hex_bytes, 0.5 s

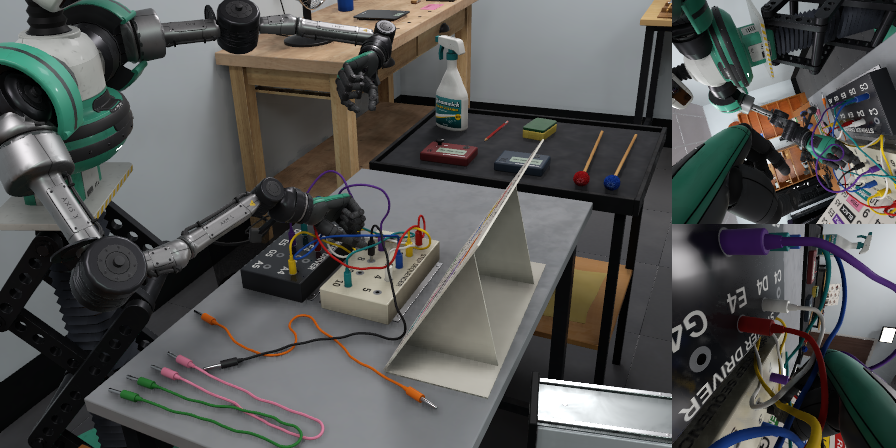R 6 671 1204, 72 62 -30, 38 0 92, 0, tips 12 42 123, 17 50 125, 7 45 64, -10 43 57, -22 42 52. L 25 476 1451, 24 43 -87, 96 1 27, 8, tips 15 -30 124, 15 -63 125, 6 -43 74, -10 -40 66, -22 -39 59. Base. Camera 1550, -3 46 89, 100 7 0

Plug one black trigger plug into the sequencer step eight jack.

800800800800800800E7E7E664E8867BC9B88957F47EF87C8037E584B8077E685C800800800800800800E94800800800800800800800800800800800800800800800800800800
